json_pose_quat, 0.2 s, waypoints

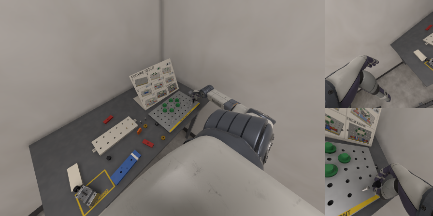R 370 -704 53, 3 0 -100, 72 -70 2, 17, tips 15 30 124, 24 60 126, 7 63 125, -10 43 56, -22 42 51. L 332 511 484, 0 0 -100, -100 0 0, 96, tips 15 12 123, 21 -106 124, 4 -106 125, -13 -107 122, -28 -104 102. Base. Head -45 50. Camera 105 -54 722, 45 -45 -77, -71 -71 0
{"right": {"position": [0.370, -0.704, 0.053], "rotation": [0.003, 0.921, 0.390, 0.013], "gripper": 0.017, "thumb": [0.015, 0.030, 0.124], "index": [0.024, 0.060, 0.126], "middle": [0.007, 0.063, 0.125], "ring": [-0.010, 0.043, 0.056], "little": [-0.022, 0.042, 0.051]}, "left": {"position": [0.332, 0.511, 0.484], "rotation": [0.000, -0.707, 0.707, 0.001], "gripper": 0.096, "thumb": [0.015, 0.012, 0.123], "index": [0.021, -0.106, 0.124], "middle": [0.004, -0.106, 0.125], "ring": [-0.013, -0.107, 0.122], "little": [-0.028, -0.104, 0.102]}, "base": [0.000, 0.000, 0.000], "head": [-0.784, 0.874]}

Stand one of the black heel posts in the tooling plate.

{"right": {"position": [0.371, -0.704, 0.046], "rotation": [0.013, 0.920, 0.390, 0.017], "gripper": 0.002, "thumb": [0.016, 0.041, 0.121], "index": [0.023, 0.054, 0.124], "middle": [0.006, 0.059, 0.123], "ring": [-0.010, 0.042, 0.056], "little": [-0.021, 0.040, 0.052]}, "head": [-0.781, 0.874]}
